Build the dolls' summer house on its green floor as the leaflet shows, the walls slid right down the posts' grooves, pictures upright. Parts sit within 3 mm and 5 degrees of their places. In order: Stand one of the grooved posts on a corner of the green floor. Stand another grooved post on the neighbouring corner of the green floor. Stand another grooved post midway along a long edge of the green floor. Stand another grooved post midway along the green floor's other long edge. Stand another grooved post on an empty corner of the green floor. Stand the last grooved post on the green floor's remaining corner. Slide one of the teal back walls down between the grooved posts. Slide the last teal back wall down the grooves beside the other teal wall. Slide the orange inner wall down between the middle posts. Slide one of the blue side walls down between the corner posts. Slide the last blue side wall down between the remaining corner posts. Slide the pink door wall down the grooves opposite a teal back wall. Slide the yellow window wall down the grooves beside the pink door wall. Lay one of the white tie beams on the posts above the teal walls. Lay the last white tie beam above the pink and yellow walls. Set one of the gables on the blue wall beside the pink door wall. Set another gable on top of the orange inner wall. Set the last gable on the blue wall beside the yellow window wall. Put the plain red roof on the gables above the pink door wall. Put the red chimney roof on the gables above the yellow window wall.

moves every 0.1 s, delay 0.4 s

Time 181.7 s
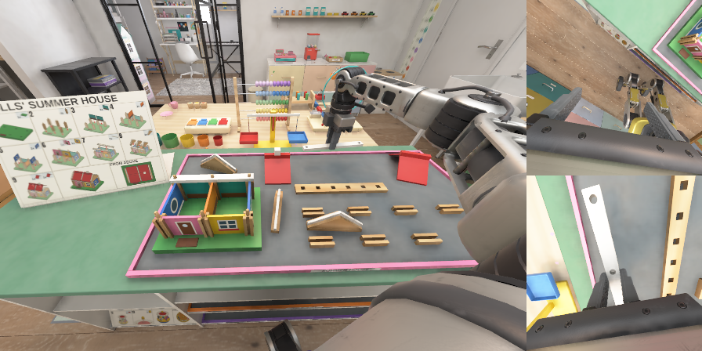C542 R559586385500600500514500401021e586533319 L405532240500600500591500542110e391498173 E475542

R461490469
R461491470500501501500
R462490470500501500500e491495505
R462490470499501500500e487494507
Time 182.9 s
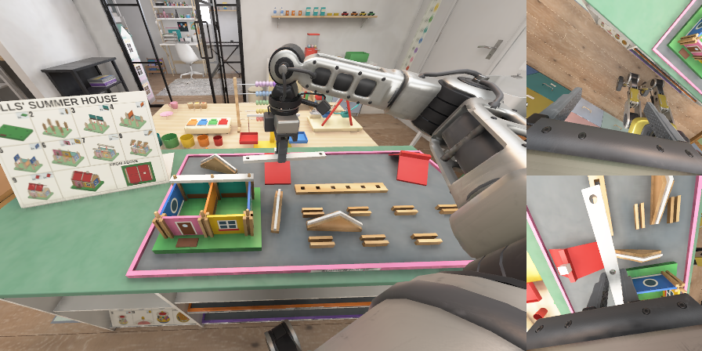C542 R508571344501600500508500400021e575527324 L405532240500600500591500542110e391498173 E475542

R461500469500502500500
R461500469
R462500469
R463500470499501500500
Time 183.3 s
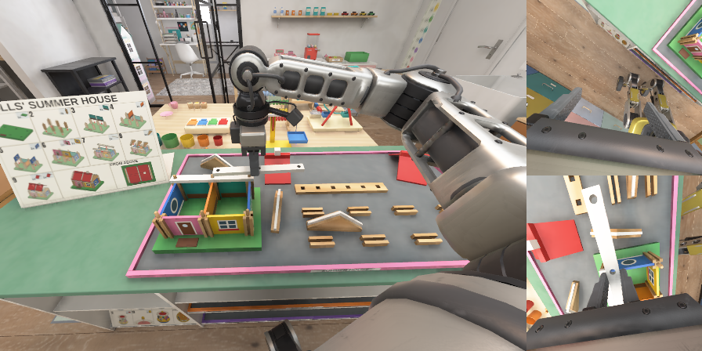C542 R490570330501600500506500400021e561527327 L405532240500600500591500542110e391498173 E475542

R466502473
R471504477500501501500
R480508484
R489510491
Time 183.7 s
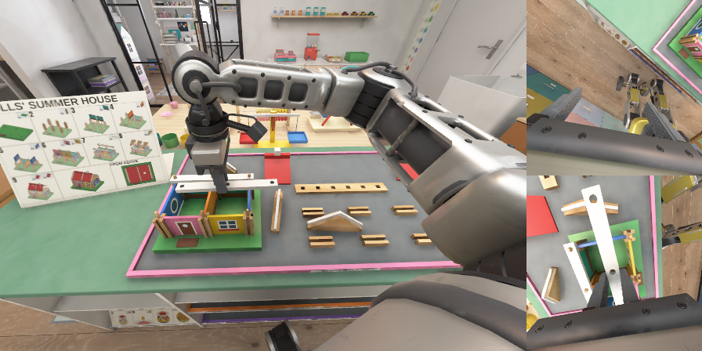C542 R473571316501600500504500400021e543526328 L405532240500600500591500542110e391498173 E475542

R496507496
R499502499500500500500
hold
R500500500
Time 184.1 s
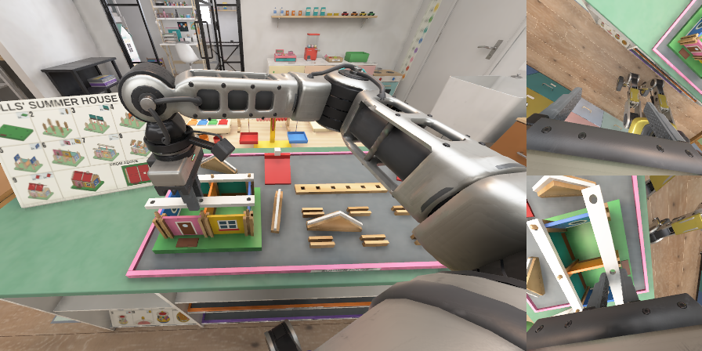C542 R464573309501600500503500400021e534526327 L405532240500600500591500542110e391498173 E475542

R500501500
R500504500
R500508500
R500509500
R500507500
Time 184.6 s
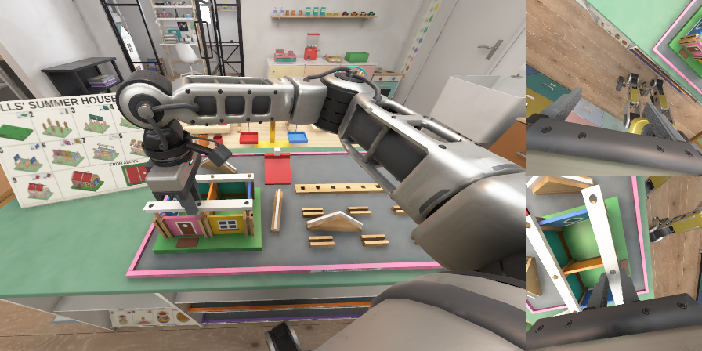C542 R463575308501600500503500400021e532527327 L405532240500600500591500542110e391498173 E475542

R500506500
R500505500
R500503500
hold
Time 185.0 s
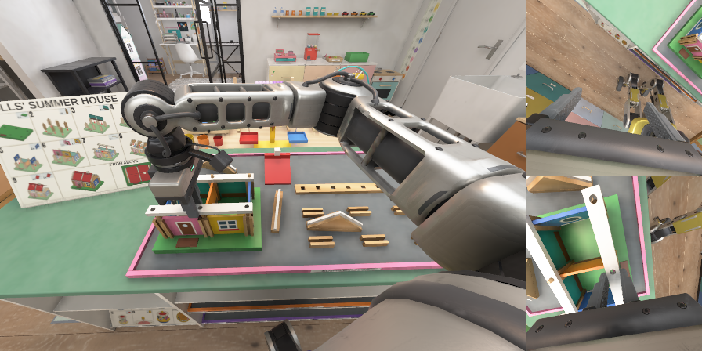C542 R463578308501600500503500400021e533529327 L405532240500600500591500542110e391498173 E475542

hold
R500504500
R500509500
R500508500500500499500
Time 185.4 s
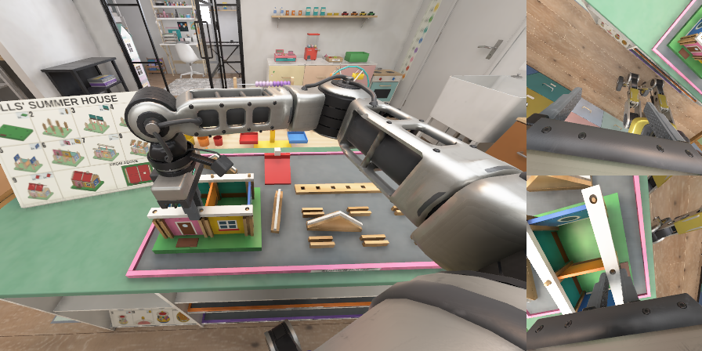C542 R463579308501600500503500400021e533530327 L405532240500600500591500542110e391498173 E475542

R500504500
hold
hold
hold
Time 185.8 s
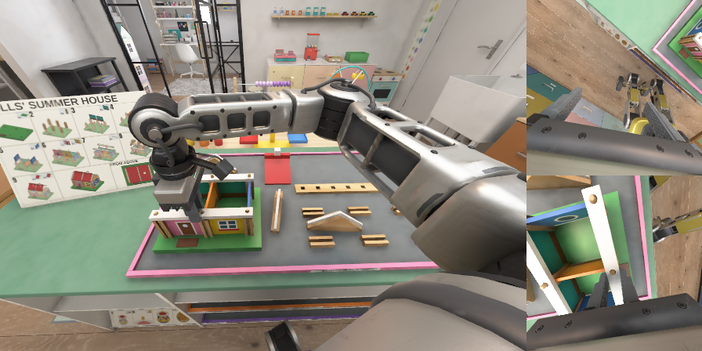C542 R463582308501600500503500400021e532531327 L405532240500600500591500542110e391498173 E475542

R500501500500500499515
hold
hold
hold
R501494500
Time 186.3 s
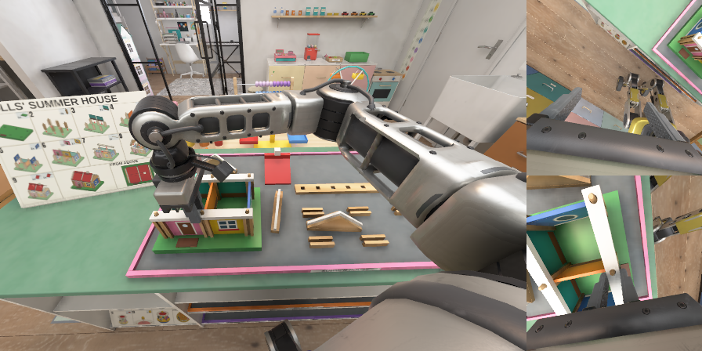C542 R463582308501600500503500400026e532531327 L405532240500600500591500542110e391498173 E475542

R501485501500499500500
R505480503500496501510
R511481505500490500500
R517487507500486500500
